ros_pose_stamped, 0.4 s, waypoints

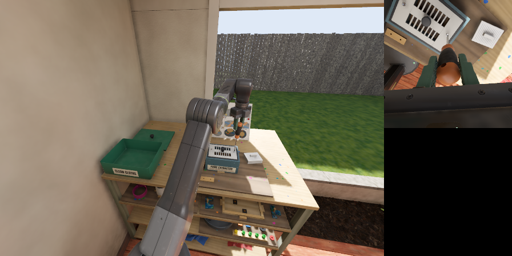R 450 -582 1150, -1 -1 -100, 10 -99 1, 33. Camera -87 -42 1577, 77 -36 -52, -43 -90 0
pose: {position: {x: 0.4504, y: -0.5823, z: 1.1503}, orientation: {x: 0.999, y: 0.052, z: -0.007, w: 0.006}}
gripper: {position: 0.0330}

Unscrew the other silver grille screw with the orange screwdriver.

pose: {position: {x: 0.4490, y: -0.5864, z: 1.1499}, orientation: {x: 0.911, y: -0.411, z: -0.010, w: 0.001}}
gripper: {position: 0.0233}
